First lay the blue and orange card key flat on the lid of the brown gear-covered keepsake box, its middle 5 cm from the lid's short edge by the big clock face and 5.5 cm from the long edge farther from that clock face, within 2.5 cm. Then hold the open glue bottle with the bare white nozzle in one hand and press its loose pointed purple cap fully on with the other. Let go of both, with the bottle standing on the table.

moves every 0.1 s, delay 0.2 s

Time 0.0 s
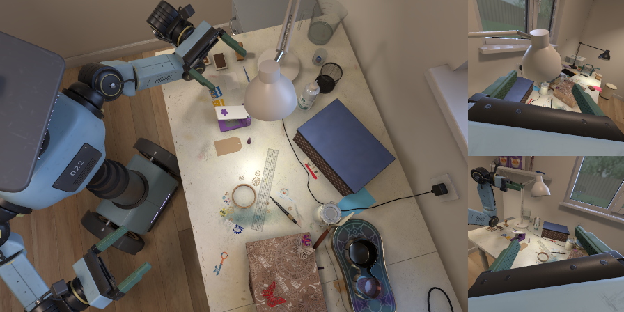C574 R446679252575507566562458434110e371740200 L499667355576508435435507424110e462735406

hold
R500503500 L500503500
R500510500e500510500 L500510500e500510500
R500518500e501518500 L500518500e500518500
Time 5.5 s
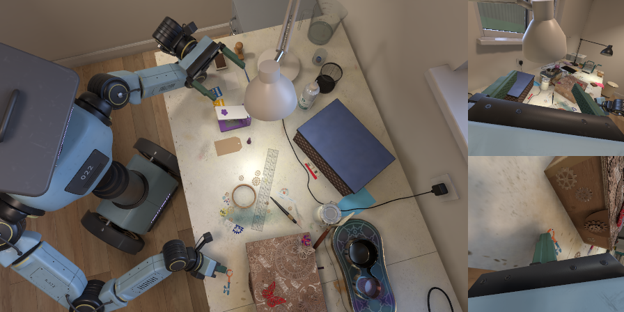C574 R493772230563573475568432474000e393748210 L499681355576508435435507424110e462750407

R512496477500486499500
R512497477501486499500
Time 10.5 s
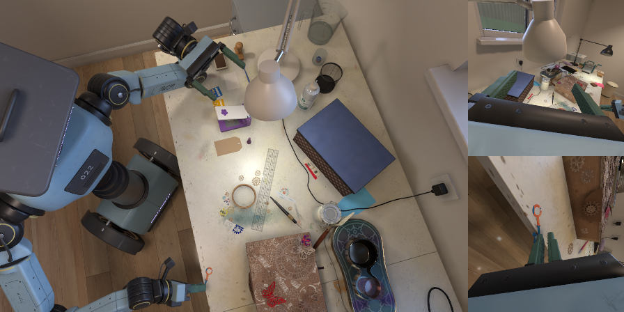C574 R475769217580560499560420499011e361747193 L499681355576507435435507425110e462750406

R488497497500496482513
R491501498500497482500
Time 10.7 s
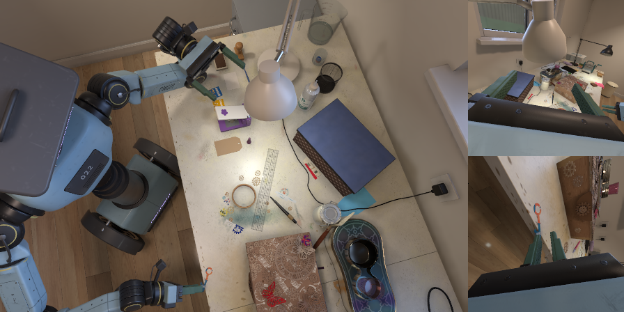C574 R473768216586552502552414500019e357748193 L499681355576507435435507425110e462750406

R494506499501497483510e477521513
R497510500501498486500e483525517
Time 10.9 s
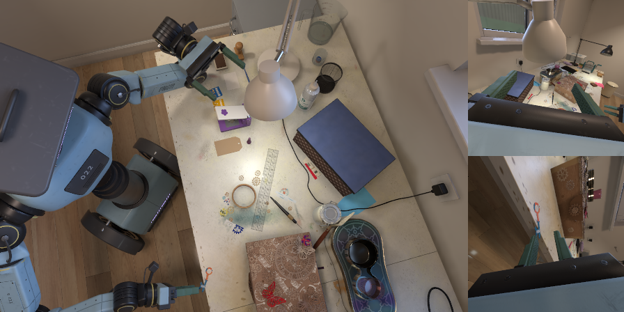C574 R470767216592540504540408502032e349750193 L499681355576507435435507425110e462750406

R501510500501499490500e492525519
R508507500500499494500e502519516
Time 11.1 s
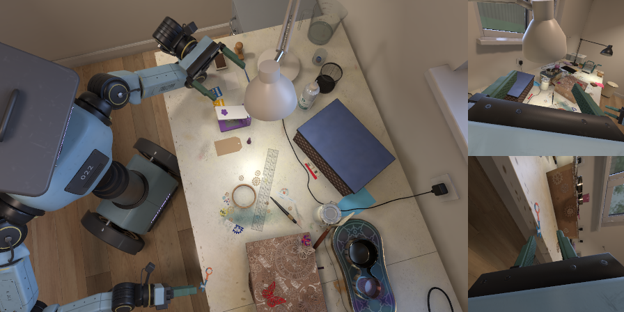C574 R469769216596529506529404502042e344754195 L499681355576508435435507425110e462750406

R513504500500500497500e510513511
R514501501e513509507
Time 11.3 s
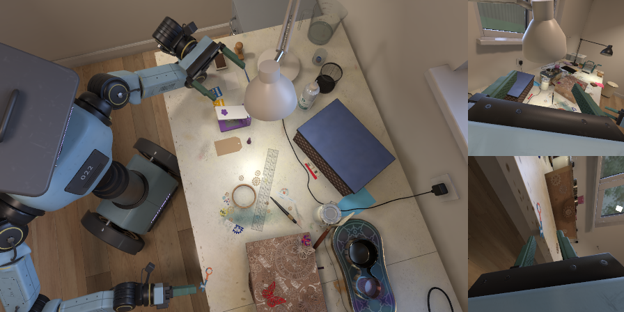C574 R469771216597523507523403502042e342759199 L499681355576508435435507425110e462750406

R513500502e512506505
R508499501e508503503
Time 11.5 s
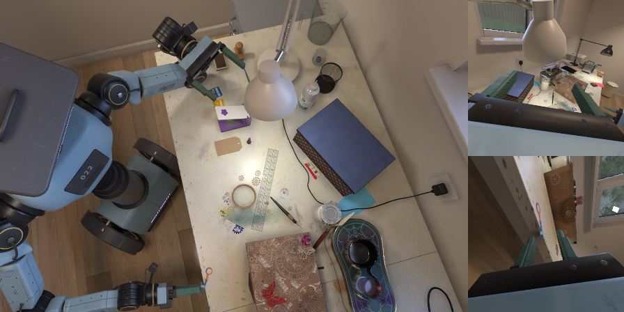C574 R472772216598521507521402502042e344762202 L499681355576508435435507424110e462750406

Re503501501
hold
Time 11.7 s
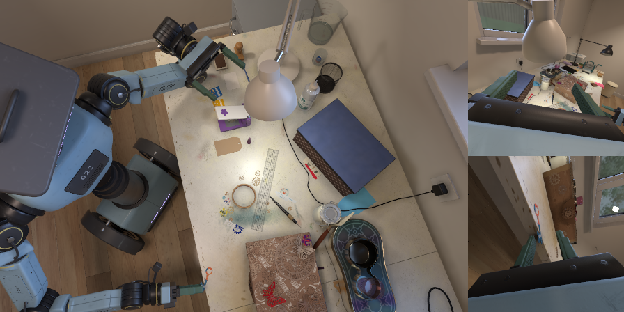C574 R475771216598521507521402502042e347763203 L499681355576508435435507424110e462750407

hold
R500500500500500500460
R500500500500500500460
R500500500500500500460
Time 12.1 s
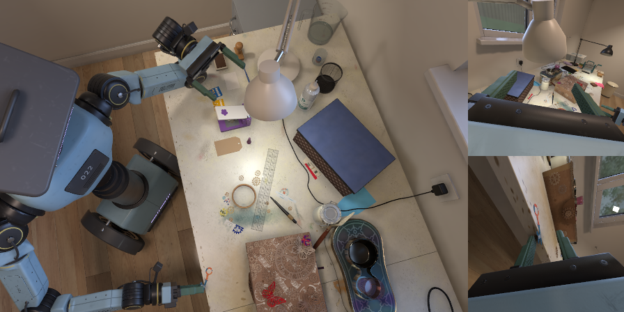C574 R475772216598521507521402502042e347764203 L499681355576508435435507424110e462750407

hold
hold
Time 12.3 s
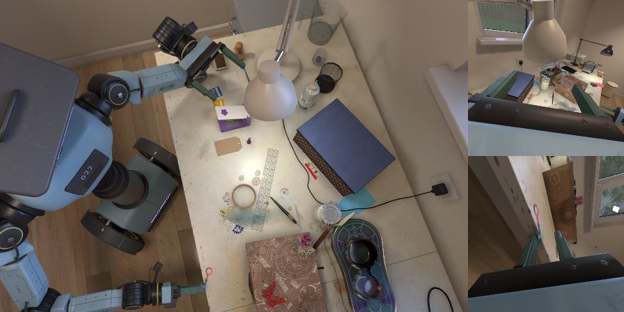C574 R475772216598521507521402502027e347764203 L499681355576508435435507424110e462750407

hold
R500496500
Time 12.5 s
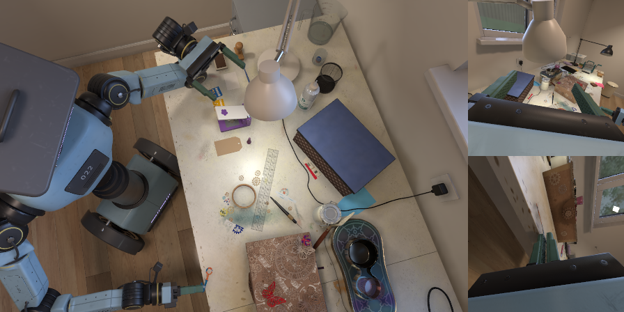C574 R475772216597521507521402502000e347764203 L499681355576508435435507424110e462750407

R500488500e501500501
R501476500e504498499
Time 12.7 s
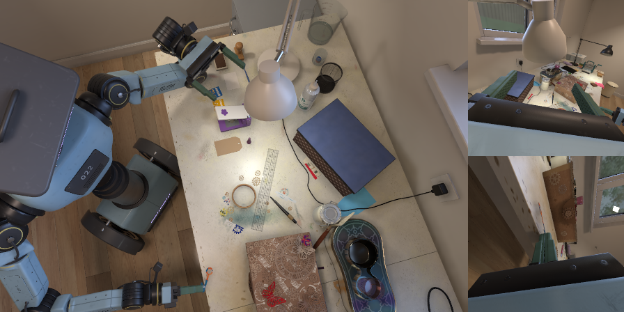C574 R475772216597521507521402502000e347764203 L499681355576508435435507424110e462750407

R503466502500500502500e510492494
R509458504499500505500e521485489
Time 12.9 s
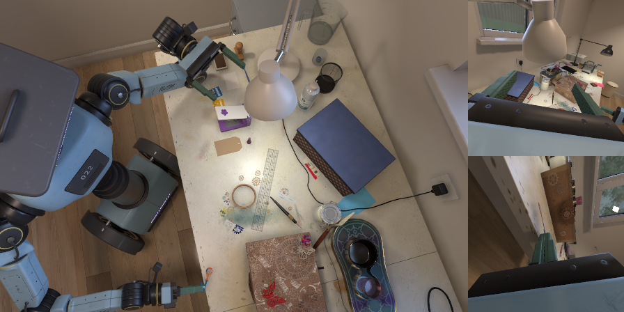C574 R475769216598521507521402502000e348763203 L499681355576508435435507424110e462750406

R517456507499500509500e535480488
R525462510499500513500e548477492
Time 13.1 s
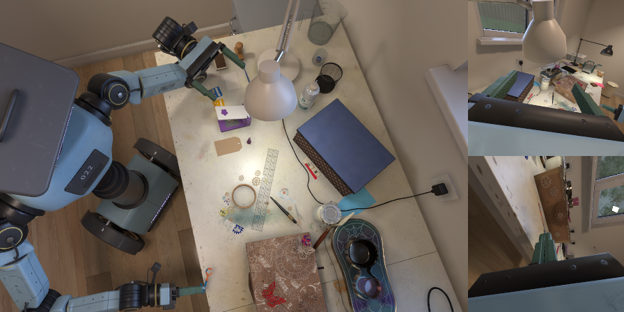C574 R476762217597522507522402502000e349762202 L499681355576507435435507424110e462750406

R533469513499500514500e556472496
R540478516499500513500e560471504
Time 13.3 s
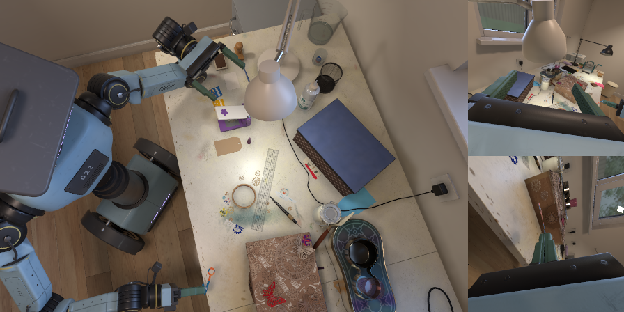C574 R479753218596528507528404502000e356758199 L499681355576507435435507424110e462750406

R545488517499501512500
R547496518499501511500
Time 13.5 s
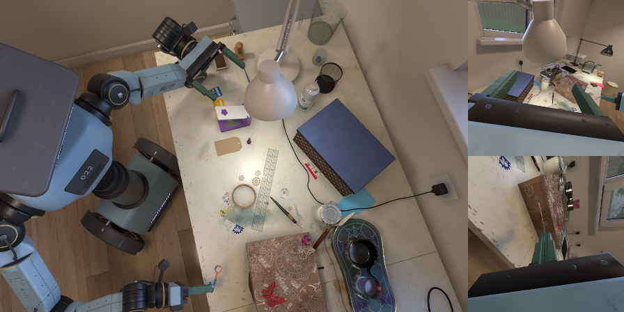C574 R489745221591540506540408503000e375749199 L499681355576508435435507424110e462750407

R548501519500501511500
R546502518500500510500
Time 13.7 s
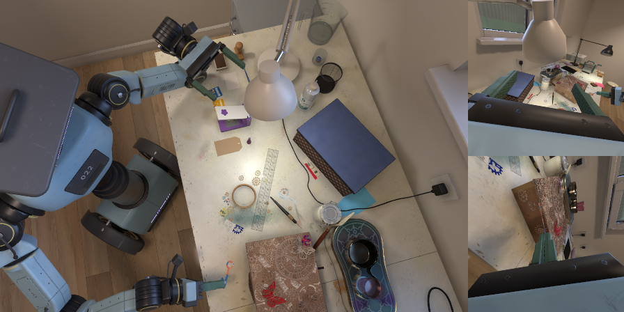C574 R496743224589546506546411503000e381747201 L499681355576508435435507424110e462750407

R544502517499500509500
R537503514499501508500
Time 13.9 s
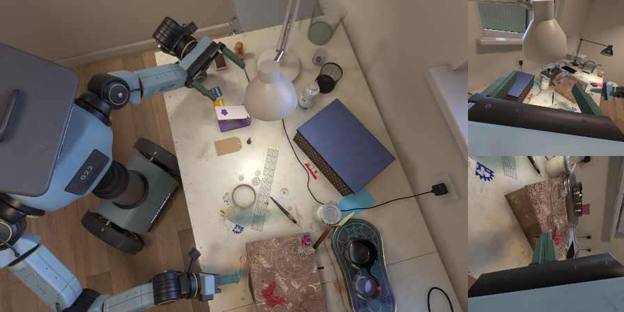C574 R509743229583555505555417503000e398739210 L499681355576508435435507424110e462750406

R528504511500501506500
R517506506500500503500
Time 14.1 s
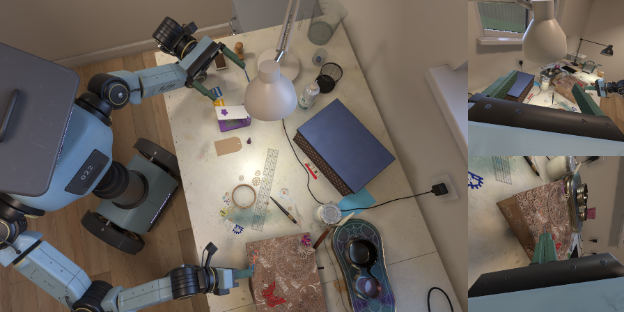C574 R516743232580559505559419504000e403736213 L499681355576508435435507424110e462750407

R509510502500500501500
R504509500
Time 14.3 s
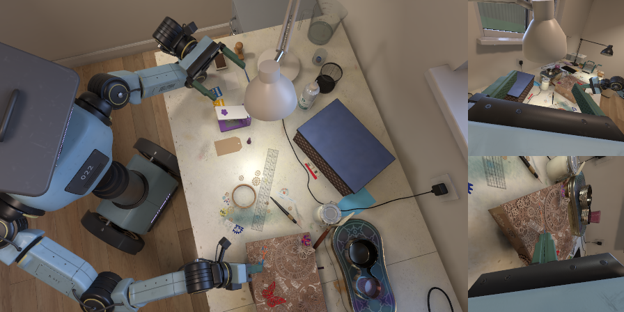C574 R522744235577563504563423504000e409731219 L499681355576508435435507424110e462750406

R501505500
hold
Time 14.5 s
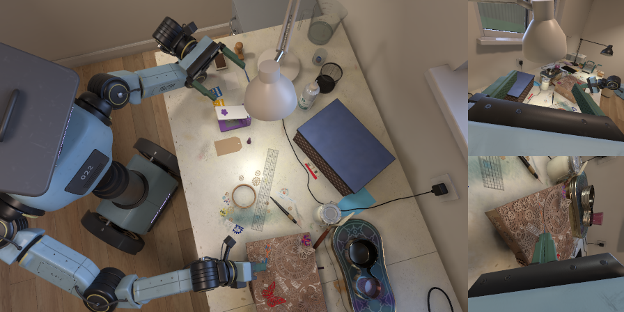C574 R524746235576564504564423504000e411730221 L499681355576508435435507424110e462750406

hold
hold
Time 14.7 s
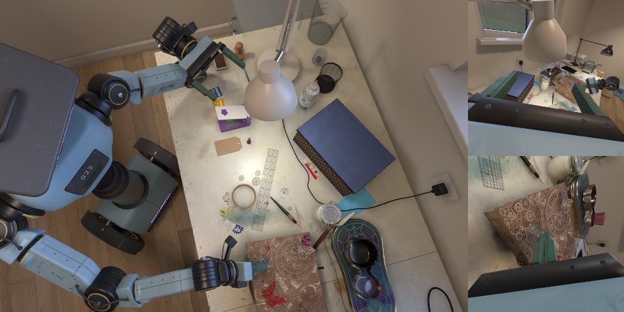C574 R525747235576564504564423504000e411730221 L499681355576508435435507424110e462750406

R500500500500500500516
hold
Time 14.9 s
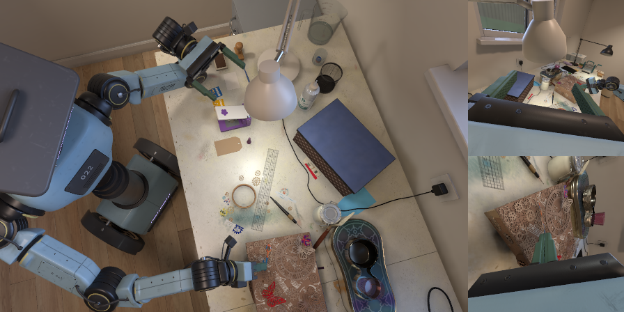C574 R525747235577564504564423504000e411731221 L499681355576508435435507424110e462750406

hold
hold
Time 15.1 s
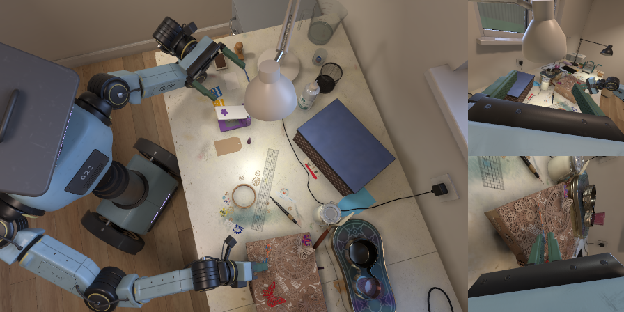C574 R525747235577564504564423504016e411731221 L499681355576508435435507424110e462750406

R497502500
R492505500
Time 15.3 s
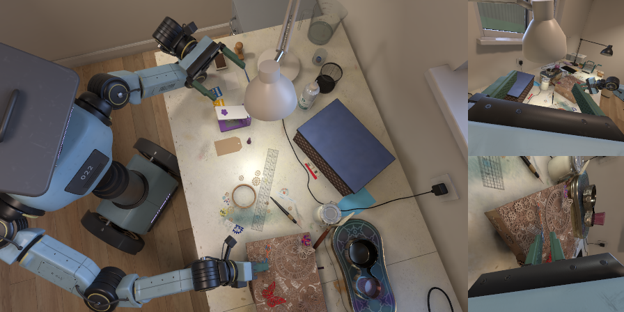C574 R525747235577564504564423504016e411731221 L499681355576508435435507424110e462750406

R486507499 L502503499500499501497
R483504498 L505508499500496503500
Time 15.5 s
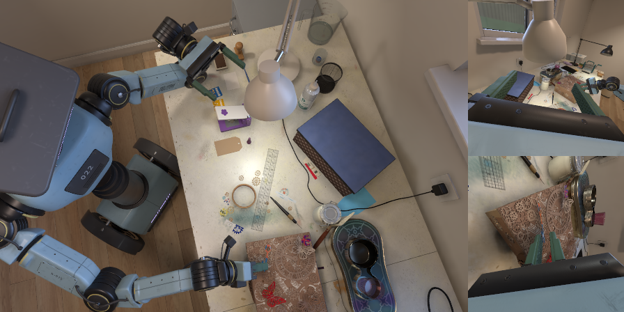C574 R524747235577564504564423504016e411731221 L499681355576508435435507424110e462750406

R482496499500500500503 L509514498500493506495
R482487499 L513520497500491508500
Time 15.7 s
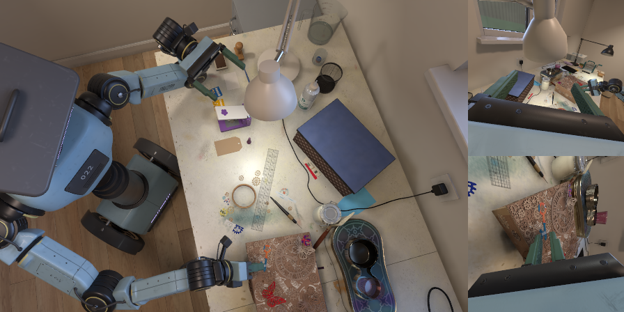C574 R520749235577564504564423504016e408733219 L499682355577508436436507424107e462750406

R477480503502502501504 L518526496500488510494
R470478511505504503500e491501490 L519528495500487512500
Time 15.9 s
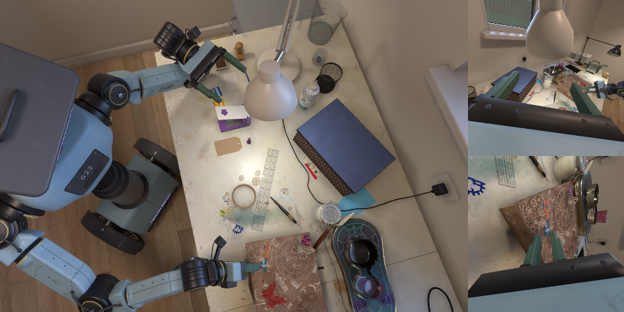C574 R515746235577564504564423504019e405735214 L502687354581514442442503419102e460751407

R465484520508506505500e493505495 L519529495500486513494
R465494526512509507500e496508500 L518530496500486512500
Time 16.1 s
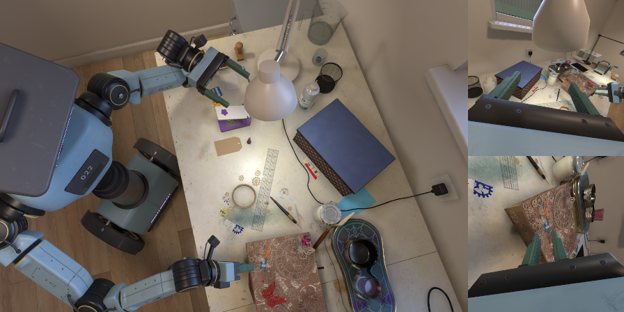C574 R511742236576565504565424501023e403734213 L506692353584519448448499415096e460751407

R467502530514511508504e499510504 L516531496500486512494
R468504531514511509500e500512507 L515531496500485512500e503487508
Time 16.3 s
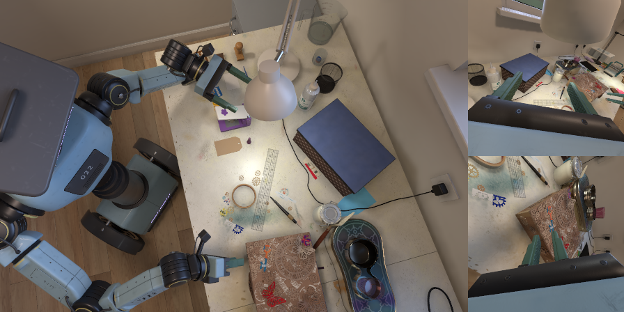C574 R503739241574567505567426492023e402736211 L510698352586527457457495410090e460750408

R468504531514511509500 L513529496500485512494e503476516
R469504531514511508500 L511529496500486512500e504470518
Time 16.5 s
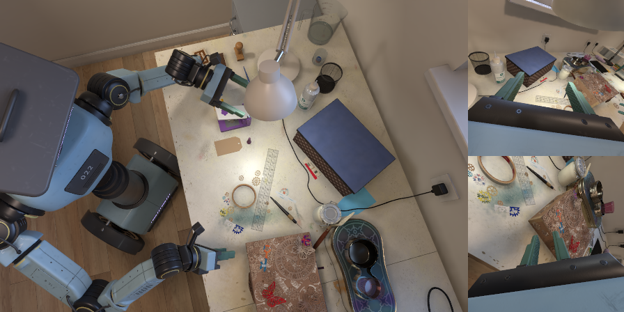C574 R496740247571571506570432479027e401738212 L513705351588535467468491406084e460749409

R469505531514511508504 L510530496500486512493e507469513
R470504531514511508500 L508530496500486512500e510473505
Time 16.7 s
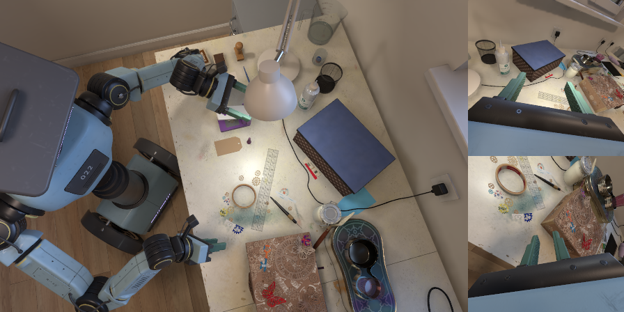C574 R489740254567574508572439466027e401740214 L516711350587543476479489403078e461745412

R469503531514511508500e501503505 L506530497499486512494e512482497
R469503531514510508500e501496497 L504531497499487513500e512493489
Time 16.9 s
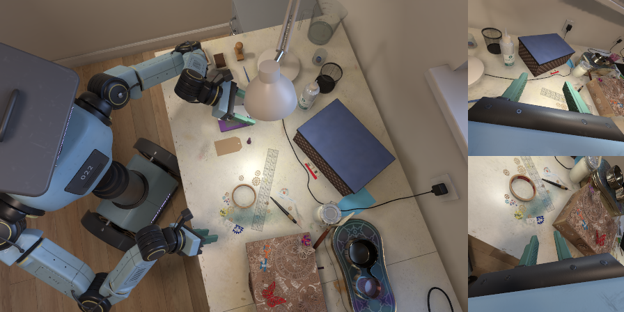C574 R483741260564577510571447454031e401743216 L518718349585550486491488401071e462738415

R469503530514510508504e501493495 L501531496499487513494e513499484
R469504531515511509500e502493497 L499530496500486512500e512501483
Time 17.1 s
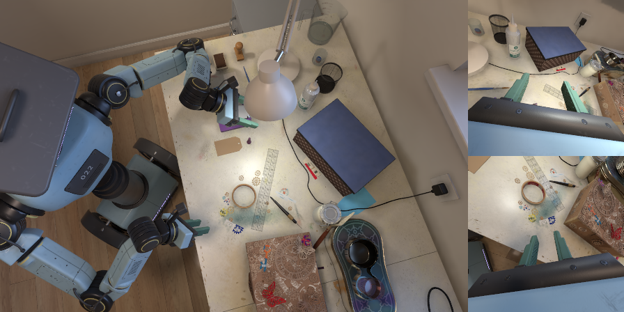C574 R476742267560579513570456443031e402745218 L519724349581558494502487401065e465734414

R469503532514511508500e502492498 L498529497500486512494e511500484
R468503532514510508500e503492498 L496529496500487512500e510492489
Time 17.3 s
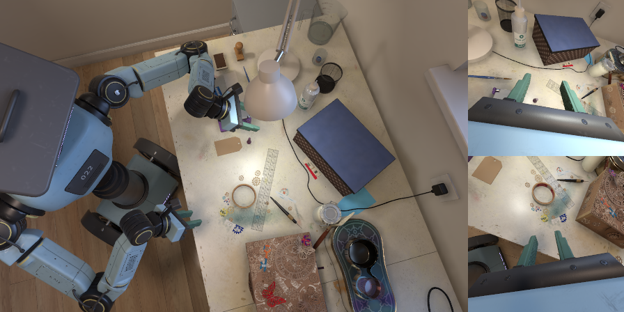C574 R470743273557580517567466434035e402743216 L519731348576565502514488402059e467733411

R469503531514510508504e504496501 L495530496500486513494e510483494
R471502528513510507500e504497503 L495529497499486513500e510479495
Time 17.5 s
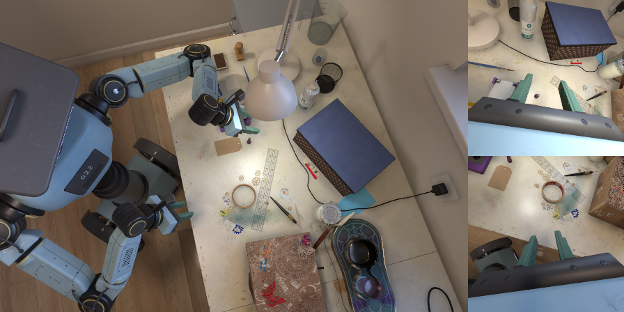C574 R463743280554581521563477426035e402742216 L519737347569572510525490404053e470733408

R476502524510508506500e504497503 L495527498499487512495e508483494
R482502518507505505500 L494526498500488511500e507490493
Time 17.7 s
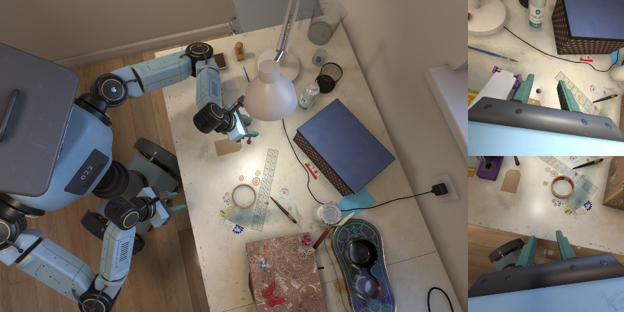C574 R456744287552582525558488419039e403741216 L517744346560578517536493407047e472730406

R490501511505503503500 L495522497500490509500e506494493
R496500505 L497515497500492506500e505497493
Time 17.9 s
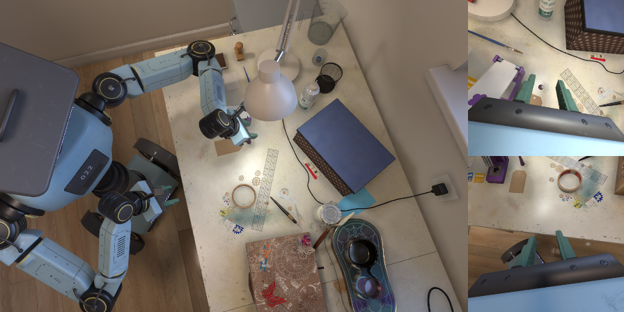C574 R451744292550582528553496415039e404740217 L516749346552583522545496411042e474726405

R499500501 L498508498500496504500e503499495
L499504499e501500498
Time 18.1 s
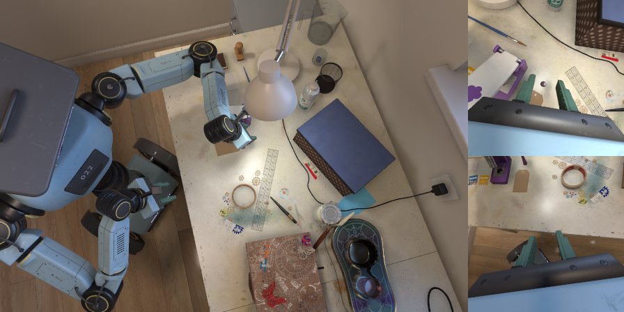C574 R450744294549582529552500414039e404741218 L515754346545585526552499414042e475725403

L499501500500500501497
hold
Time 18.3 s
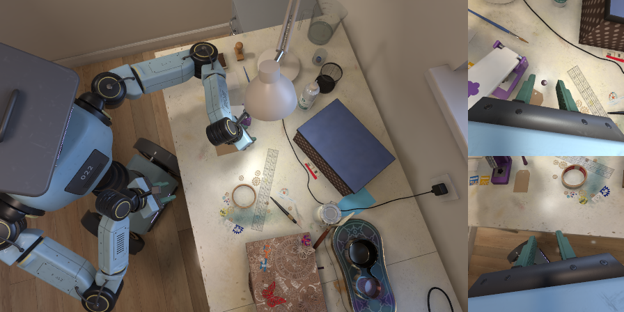C574 R450744294549582529552500414039e404741218 L515755345542586527554501416042e476725402

hold
hold
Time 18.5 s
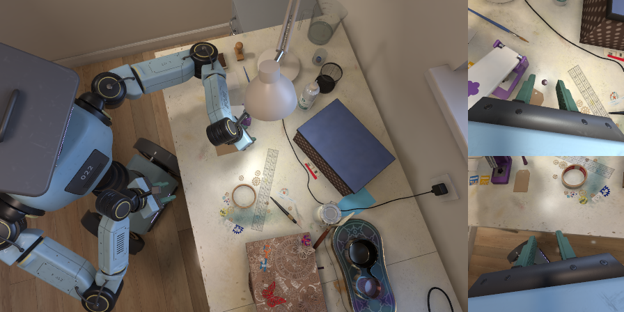C574 R450744294549582530552500414039e404741218 L515755345542587528554501416039e476725402

hold
L502508500e499498503
L504516500e499496504
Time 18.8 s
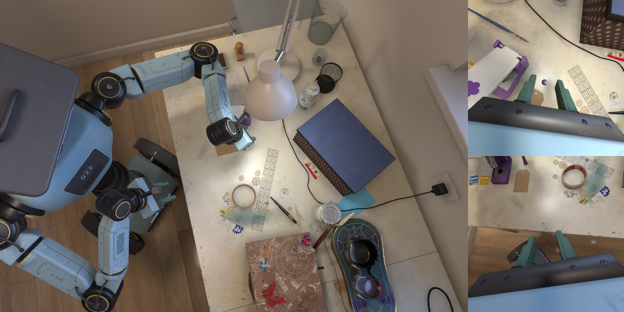C574 R450744294549582530552500414039e404741218 L515755345542587528554501416039e476725402

R500500500 L504520500
L503521500
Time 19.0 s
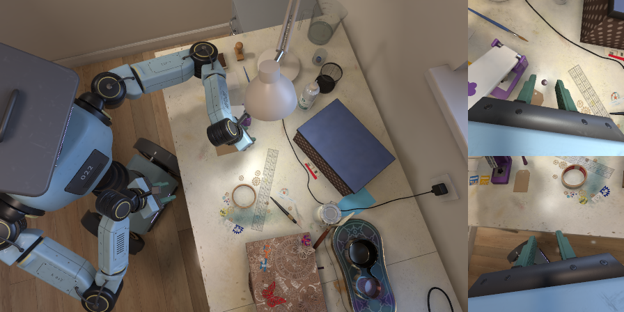C574 R450744294549582530552500414039e404741218 L515758345542587528554501416039e476724402

L502522500
L501520500
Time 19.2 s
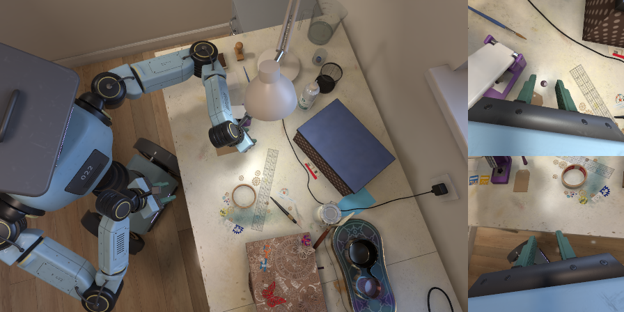C574 R450744293549582529552500414039e404741218 L516762345542587528554501416039e476724402

L500518500
L500515500
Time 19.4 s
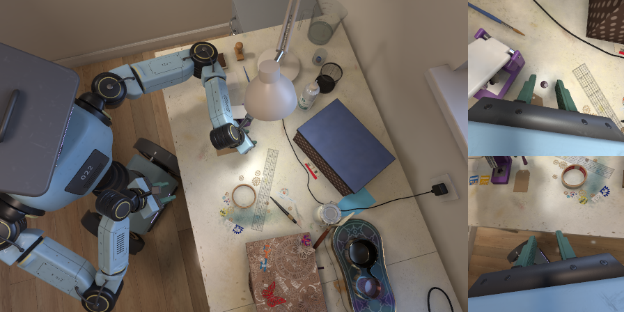C574 R450744294549582529552500414039e404741218 L516767345542587528554501416039e475726403

L500508500
hold
